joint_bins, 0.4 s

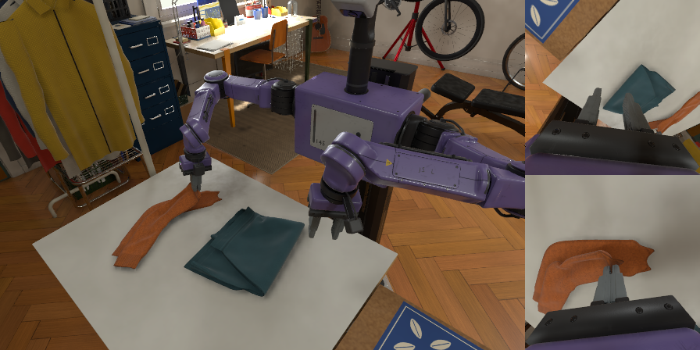R joints 95 86 81 125 -68 -105 5, 418 -366 872, 10 -11 -99, -92 37 -14, 3. L joints 110 51 90 107 -31 -113 -46, 460 158 1033, 0 -17 -99, 63 -77 13, 40. Torso joints 681. Base. Camera 904 400 1567, -58 -54 -60, -65 76 -5

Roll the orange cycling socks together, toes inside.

122 136 121 134 123 144 131 0 128 128 128 128 128 128 128 108 128 128 128 128
